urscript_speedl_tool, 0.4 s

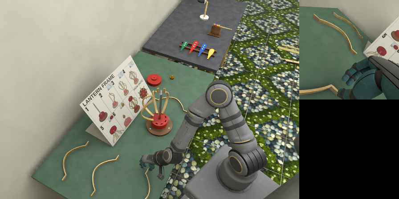R -12 1022 429, -4 100 -8, -87 0 50, 15, tips 13 26 104, 20 53 105, 6 53 106. Base. Camera 1066, 0 77 64, 100 0 0

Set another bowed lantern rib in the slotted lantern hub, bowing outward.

speedl(in_tool([-0.006, -0.002, 0.059, 0.00, 0.00, 0.00]), a=5)
rq_move(207)
set_thumb([0.000, 0.000, 0.000])
set_index([0.000, 0.000, 0.000])
set_middle([0.000, 0.000, 0.000])
set_base([0.000, 0.000, 0.000])
